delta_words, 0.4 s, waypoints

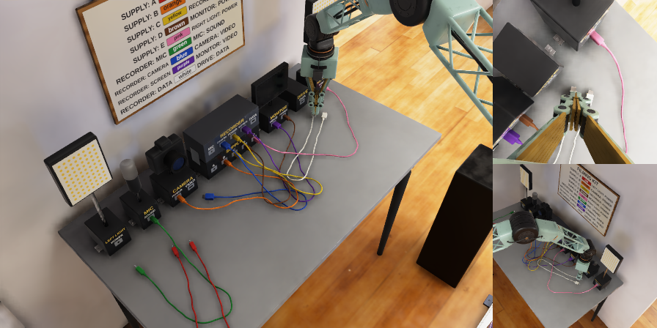R 204 1125 1299, 0 100 0, 98 0 -19, 0. Base. Camera 1168, -3 74 67, 100 4 0

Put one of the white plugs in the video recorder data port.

R down 4 tipaway 0 open 33 B500500500
